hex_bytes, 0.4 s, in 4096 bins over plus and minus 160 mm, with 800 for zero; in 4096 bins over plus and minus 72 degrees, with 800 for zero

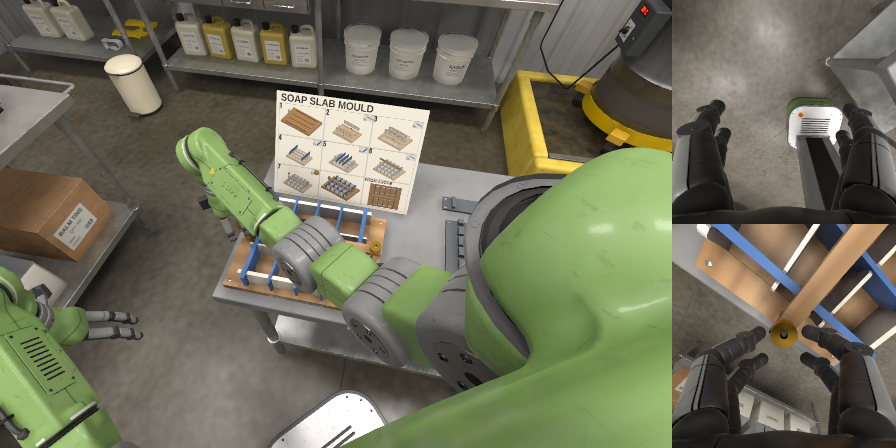R -258 684 468, 0 100 0, 46 0 -89, 39, tips 18 -27 147, 18 28 146, -18 27 147, -18 -28 147. L -466 646 152, 0 100 0, 84 0 55, 126, tips 18 74 147, 18 -74 147, -18 -74 147, -18 74 147. Base. Head -33 55. Camera 773, 0 82 57, 100 0 0

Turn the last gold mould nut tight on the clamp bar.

8498A37F88048022E5AFB800800800800800800800800800800800800800800800800800800000800800800800800800800800800800800800800800800800800
